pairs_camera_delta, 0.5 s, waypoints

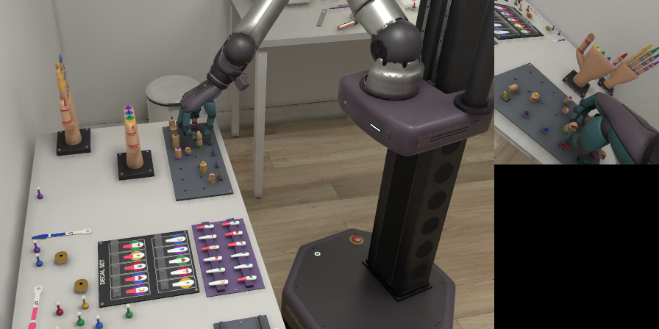R -123 -81 1506, -1 81 59, -94 18 -27, 23, tips 15 28 125, 24 66 125, 6 66 125, -10 40 66, -21 39 60. Base. Camera 1629, 1 -81 -58

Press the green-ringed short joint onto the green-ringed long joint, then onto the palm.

position x=+0 y=+0 z=+0 rotation rx=+0.0 ry=-0.1 rz=-0.1 grip=-13 thumb thumb_x=+0 thumb_y=+7 thumb_z=-1 index index_x=+0 index_y=-6 index_z=+0 middle middle_x=+0 middle_y=-5 middle_z=+0 ring ring_x=+0 ring_y=+1 ring_z=-1 little little_x=+0 little_y=+0 little_z=-1
